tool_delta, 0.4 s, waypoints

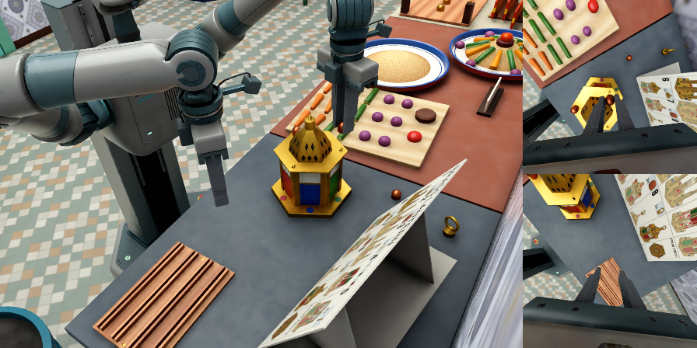R -122 553 577, 0 100 0, 23 0 -97, 42. L 134 585 795, 0 100 0, 58 0 -82, 22. Base. Camera 794, -5 67 74, 100 8 0

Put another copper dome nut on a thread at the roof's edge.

R500500500500500500500 L500499510500500500479 B500500500
